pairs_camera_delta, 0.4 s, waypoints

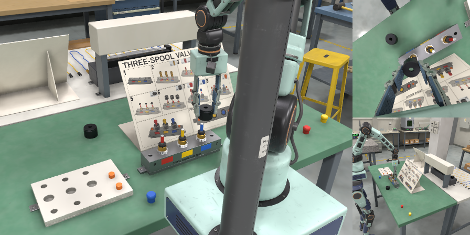R 92 -30 1112, -1 87 50, -97 12 -23, 44. Base. Camera 695, 2 -86 -50

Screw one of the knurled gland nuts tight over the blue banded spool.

position x=-6 y=+6 z=+4 rotation rx=+0.2 ry=-3.4 rz=-1.4 grip=-10 | base forward=+0 left=+0 turn_left=+0.0
